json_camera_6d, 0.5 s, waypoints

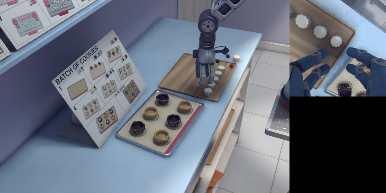R 249 -78 1395, 4 80 60, 10 59 -80, 34, tips 18 -25 146, 18 25 146, -18 25 146, -18 -25 146. Camera 1743, -5 -80 -60
{"arm": {"position": [0.249, -0.078, 1.395], "rotation": [0.995, -0.089, 0.055, 0.097, 0.595, -0.798], "gripper": 0.034, "thumb": [0.018, -0.025, 0.146], "index": [0.018, 0.025, 0.146], "middle": [-0.018, 0.025, 0.146], "ring": [-0.018, -0.025, 0.146]}}

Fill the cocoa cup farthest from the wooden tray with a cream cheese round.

{"arm": {"position": [0.255, -0.070, 1.408], "rotation": [0.992, -0.102, 0.071, 0.118, 0.597, -0.793], "gripper": 0.037, "thumb": [0.018, -0.026, 0.146], "index": [0.018, 0.027, 0.146], "middle": [-0.018, 0.027, 0.146], "ring": [-0.018, -0.026, 0.146]}}
